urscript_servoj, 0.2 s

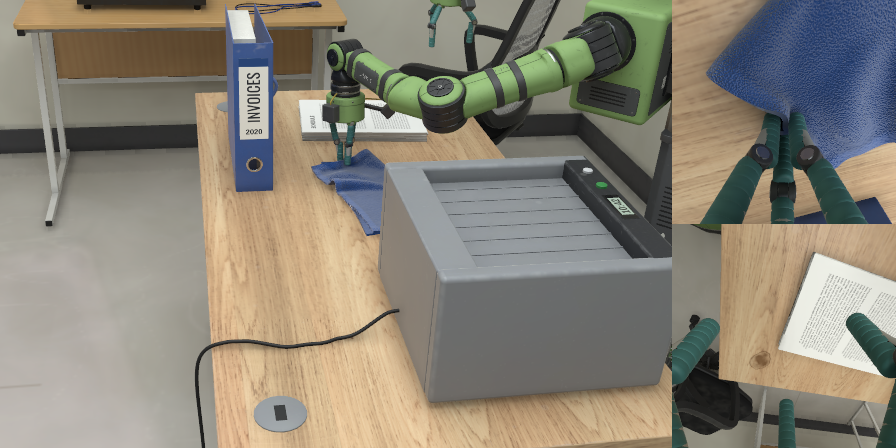R joints 118 1 -105 73 -59 86 -113, 474 54 225, 0 0 -100, 0 100 0, 102. L joints 59 48 -52 74 65 -103 76, 519 376 25, -8 5 -100, -85 52 10, 9. Torso joints 599. Camera -484 1851 839, 50 -72 -48, -81 -58 4
servoj([2.0567, 0.0226, -1.8397, 1.2740, -1.0312, 1.4923, -1.9793]) # right
rq_move(0) # right
servoj([1.0261, 0.8421, -0.9031, 1.2987, 1.1382, -1.7926, 1.3237]) # left
rq_move(233) # left
set_torso([0.599])

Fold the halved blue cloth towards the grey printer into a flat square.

servoj([1.0333, 0.8301, -0.9057, 1.2835, 1.1332, -1.7928, 1.3204]) # left
rq_move(133) # left
